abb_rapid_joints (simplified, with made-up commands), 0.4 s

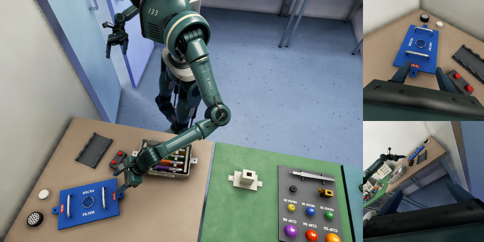R joints -48 43 15 136 101 -40 135, 281 -185 994, 49 79 -36, 69 -61 -39, 110. L joints -1 55 1 88 -109 40 -25, 523 479 937, 75 -15 -64, -23 -97 -5, 64. Torso joints 495. Base. Camera 416 882 1840, -24 -50 -83, -88 47 -3
T_ROB_R: MoveAbsJ [-48.2,43.3,14.8,135.6,100.8,-39.8,134.9], v10, fine, tool0;
T_ROB_R: g_MoveTo 110.0;
T_ROB_L: MoveAbsJ [-0.9,54.8,0.5,87.7,-108.9,39.9,-24.8], v10, fine, tool0;
T_ROB_L: g_MoveTo 63.9;
Set_torso [495.2];
Set_base [0.0,0.0,0.0];

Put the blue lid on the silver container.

T_ROB_R: MoveAbsJ [-48.2,43.2,14.7,135.4,100.8,-39.9,134.7], v10, fine, tool0;
T_ROB_L: MoveAbsJ [22.7,42.3,-10.8,69.7,-126.1,40.1,-14.6], v300, fine, tool0;
Set_base [0.0,-0.2,0.0];
